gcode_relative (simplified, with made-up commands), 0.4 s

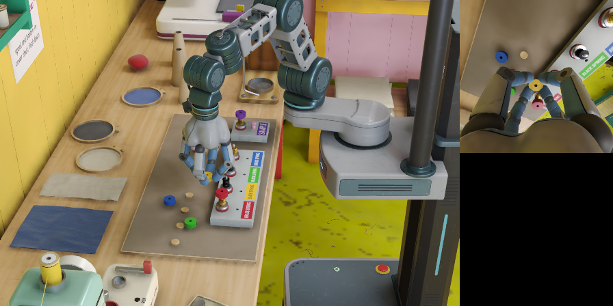R 467 302 91, 0 1 -100, -96 26 0, 21, tips 0 -20 157, 18 0 157, 0 20 158, -22 0 157. Base. Camera 366 1797 1096, 3 -84 -54, -100 -2 -1

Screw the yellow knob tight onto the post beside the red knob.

G91 G1 X-34.4 Y-14.2 Z6.9 A0.2 B-0.3 C39.9 S6.4
